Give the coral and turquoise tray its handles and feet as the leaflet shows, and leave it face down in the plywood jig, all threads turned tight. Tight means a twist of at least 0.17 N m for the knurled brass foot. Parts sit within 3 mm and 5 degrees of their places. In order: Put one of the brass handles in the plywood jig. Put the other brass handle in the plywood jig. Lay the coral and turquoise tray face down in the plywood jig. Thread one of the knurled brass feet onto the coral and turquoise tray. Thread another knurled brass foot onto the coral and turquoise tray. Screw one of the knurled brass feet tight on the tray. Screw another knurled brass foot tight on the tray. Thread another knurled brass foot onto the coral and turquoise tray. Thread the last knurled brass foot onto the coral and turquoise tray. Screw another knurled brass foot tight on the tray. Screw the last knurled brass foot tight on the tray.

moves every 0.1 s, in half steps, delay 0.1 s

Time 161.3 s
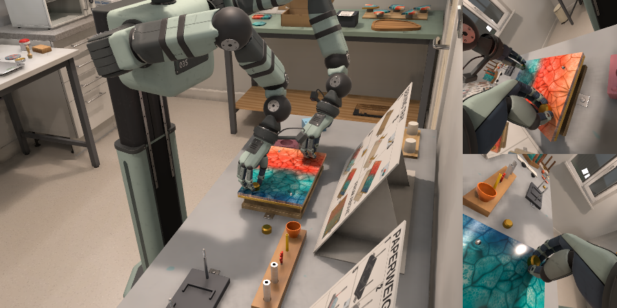C529 R506658489500600499425499434016t511526604i518555605m503554605r490548602e496558491 L547657526500600500575500566015t513476604i518450605m503446604r490452602e550550569

R496498500500562500500e497508484 L499496497500562500500i499509497m501506498
R498498499500546500500 L500496496500546500500
Ri499484495m501496498
hold
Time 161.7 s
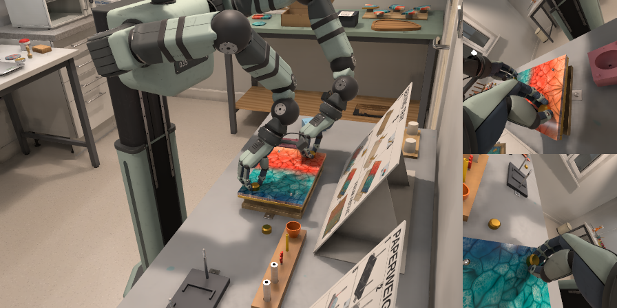C529 R506658490499600500409499460014t510527604i518556606m503552605r490548602e495560489 L547657527499600500591501540012t515474603i519452605m504446605r490452602e548553564

Rt510520493
R499498497501506498500 Lt496488496i499505498m500506498
R497500497499536497500e496506483 L499498491t498496499i500501499m500502499
R497500497498562499500e493508474 Lt500501500i500499500m500499500
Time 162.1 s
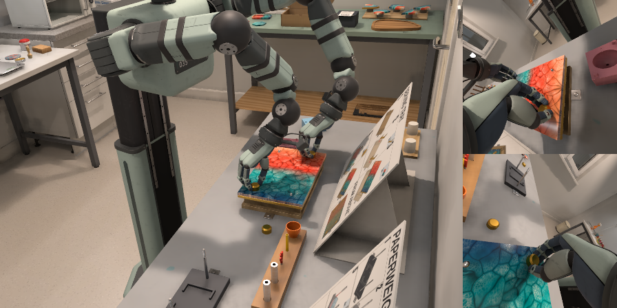C529 R506657490500600500407500464015t511527604i518556606m503552605r490548602e495560487 L547657527499600500592501540012t515474603i518452605m504446605r490452602e548553564

R498498495500546500500 L501496492r500499500
R498498495500518500500t511521492 Lt498500500i500499500m500499500r500498500
Lt498500500m500499500
L500498496t498502500i500498500m500497500r500496500
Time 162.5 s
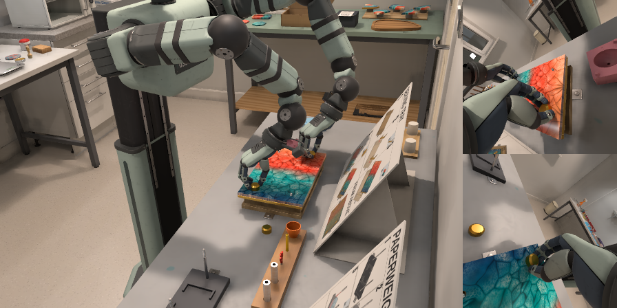C529 R506658490499600500400499490013t510527604i518555606m504550604r490548602e494561484 L547657526499600500592501540017t517476604i519449605m504444605r490451602e548553564

Lt497507500i500492500m500493500r500491500
Rt513520492i499483494m500498499 L499498497501500498500t496510500i500486500m500492500r500487500
Lt495510500i498488500r500489500
Lt498504500i499494500m499498500r500493500
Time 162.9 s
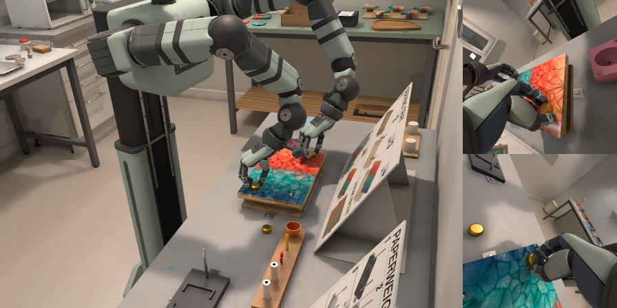C529 R506658490499600500400499490013t510527604i518555606m503550604r490548602e494561484 L548657526500600500592500540033t514484604i519439605m504437605r489440602e548553564

Rt511518494i499486496m500499500 Lt499500500i499500500
Rt505507498i499494498 Lt501501500i500499500m500498500r500496500
Rt499500500i499500500m500501500 L496500499r500497500
Rt500499500i500501500r500501500 Li500498500m500498500
